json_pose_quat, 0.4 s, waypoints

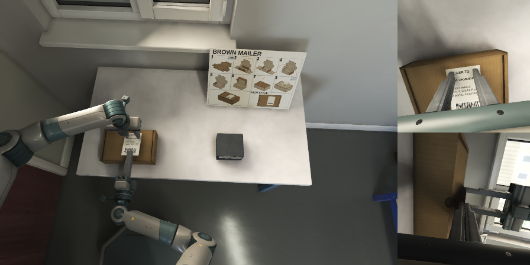R 552 -12 896, 99 2 -14, 14 0 99, 0. L 641 -10 891, 0 0 -100, 3 -100 0, 40. Base. Camera 289 -321 1969, 33 1 -94, 4 -100 0
{"right": {"position": [0.552, -0.012, 0.896], "rotation": [0.460, 0.528, 0.538, 0.469], "gripper": 0.000}, "left": {"position": [0.641, -0.010, 0.891], "rotation": [0.000, 1.000, 0.013, 0.000], "gripper": 0.040}, "base": [0.000, 0.000, 0.000]}

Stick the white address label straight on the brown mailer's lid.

{"right": {"position": [0.551, -0.011, 0.896], "rotation": [0.460, 0.528, 0.539, 0.469]}, "left": {"position": [0.641, -0.009, 0.880], "rotation": [0.001, 1.000, 0.014, 0.001]}}
